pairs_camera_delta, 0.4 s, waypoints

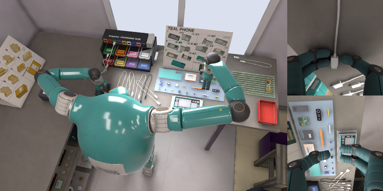R 362 -68 1310, 9 47 88, -21 87 -45, 18, tips 0 -18 129, 12 17 130, -12 17 131. L -271 -19 1571, 12 49 86, 67 -68 30, 20, tips 0 19 129, 12 -18 130, -12 -18 130. Base. Camera 1348, -9 -47 -88

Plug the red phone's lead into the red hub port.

R: position x=+0 y=+0 z=+0 grip=+1 thumb thumb_x=+0 thumb_y=+0 thumb_z=+0 index index_x=+0 index_y=+0 index_z=+0 middle middle_x=+0 middle_y=+0 middle_z=+0 | L: position x=+0 y=+2 z=+1 grip=-12 thumb thumb_x=+0 thumb_y=-7 thumb_z=+0 index index_x=+0 index_y=+7 index_z=+0 middle middle_x=+0 middle_y=+7 middle_z=+1 | base forward=+0 left=+0 turn_left=+0.0
